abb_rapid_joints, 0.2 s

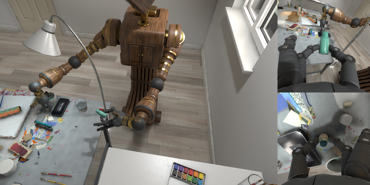R joints 30 48 61 -139 98 -96, 528 -647 21, 0 0 -100, -27 -96 0, 21, tips 0 -21 145, 23 99 133, 0 18 146, -23 99 132. L joints 59 -15 41 -111 97 -161, 656 -141 242, -26 -93 -25, -96 23 16, 20, tips 0 21 144, 23 -78 145, 0 -18 146, -23 -88 141. Torso joints 658. Camera 1242 157 1179, -64 -10 -76, -16 99 1
T_ROB_R: MoveAbsJ [29.6,47.9,60.9,-139.4,98.2,-96.0], vmax, fine, tool0;
T_ROB_R: g_MoveTo 20.9;
T_ROB_R: Set_thumb [0.0,-20.9,144.7];
T_ROB_R: Set_index [23.0,98.8,132.6];
T_ROB_R: Set_middle [0.0,17.7,146.4];
T_ROB_R: Set_ring [-23.0,99.0,132.4];
T_ROB_L: MoveAbsJ [58.7,-14.6,41.2,-110.9,97.0,-161.1], vmax, fine, tool0;
T_ROB_L: g_MoveTo 20.3;
T_ROB_L: Set_thumb [0.0,20.5,144.2];
T_ROB_L: Set_index [23.0,-78.3,145.1];
T_ROB_L: Set_middle [0.0,-17.5,145.9];
T_ROB_L: Set_ring [-23.0,-88.2,140.6];
Set_torso [658.2];

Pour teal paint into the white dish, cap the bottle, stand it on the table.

T_ROB_R: MoveAbsJ [29.6,48.1,61.3,-139.2,98.6,-95.8], vmax, fine, tool0;
T_ROB_R: g_MoveTo 5.2;
T_ROB_R: Set_thumb [0.0,-1.2,136.0];
T_ROB_R: Set_index [23.0,91.8,137.6];
T_ROB_R: Set_middle [0.0,-12.4,130.7];
T_ROB_R: Set_ring [-23.0,92.3,137.5];
T_ROB_L: MoveAbsJ [58.6,-14.6,41.3,-110.8,97.1,-161.1], vmax, fine, tool0;
T_ROB_L: g_MoveTo 5.5;
T_ROB_L: Set_thumb [0.0,-3.6,133.4];
T_ROB_L: Set_index [23.0,-78.8,144.6];
T_ROB_L: Set_middle [0.0,17.6,126.6];
T_ROB_L: Set_ring [-23.0,-89.4,140.1];
